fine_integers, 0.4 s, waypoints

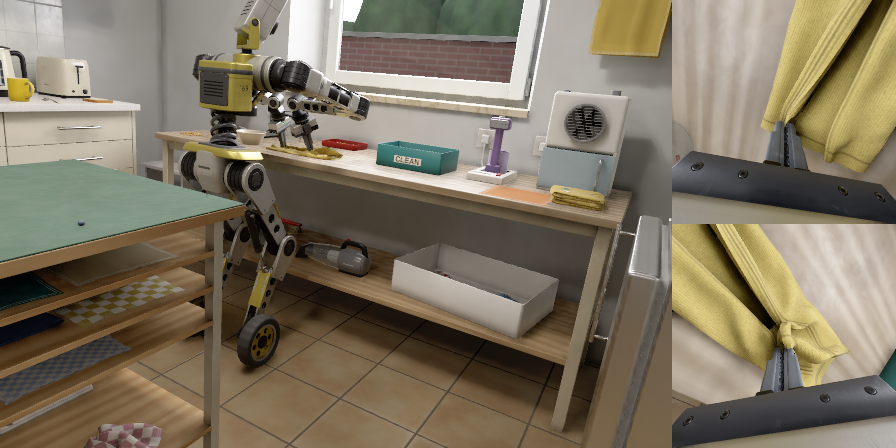R 387 -63 820, 40 -12 -91, 76 -50 40, 3. L 460 142 804, 34 0 -94, -94 -1 -34, 3. Base. Camera -1413 -1326 1121, 82 50 -28, 54 -84 8
38697,-6318,82020,24483,13583,4254,278,45953,14152,80365,-20447,20223,-3546,264,0,0,0

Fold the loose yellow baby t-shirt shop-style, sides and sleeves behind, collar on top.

38473,-6130,81590,24377,13646,4282,75,46046,14248,79907,-20446,20218,-3546,0,-22,1,0
